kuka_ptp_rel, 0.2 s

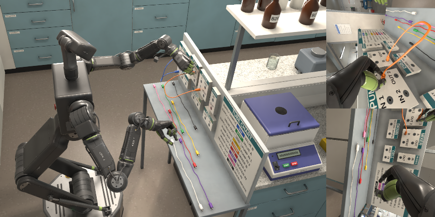R joints 25 50 -16 141 20 -92 -16, 452 -311 146, 49 -63 -60, 79 61 0, 11, tips 15 28 125, 15 65 126, 7 44 74, -10 40 66, -21 39 60. L joints 76 15 -35 76 60 -74 -67, 663 47 277, 76 -1 -65, 1 100 1, 2, tips 15 -35 124, 16 -58 125, 7 -45 62, -10 -42 56, -22 -42 51. Torso joints 369. Base. Camera -13 -1401 1373, 26 71 -66, 96 -28 7

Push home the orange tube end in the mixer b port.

R: PTP_REL {A1 0.05, A2 -0.04, A3 -0.06, A4 -0.12, A5 -0.02, A6 0.05, A7 -0.04}
L: PTP_REL {A1 0.34, A2 -0.26, A3 -0.03, A4 -1.55, A5 0.58, A6 0.41, A7 -1.84}
L: GRIP(0.1)
L: SET_thumb({thumb_x 2.1, thumb_y -14.6, thumb_z -7.4})
L: SET_index({index_x 3.2, index_y 14.0, index_z -8.5})
L: SET_middle({middle_x 0.0, middle_y 1.1, middle_z 1.0})
L: SET_ring({ring_x 0.5, ring_y -1.1, ring_z -0.2})
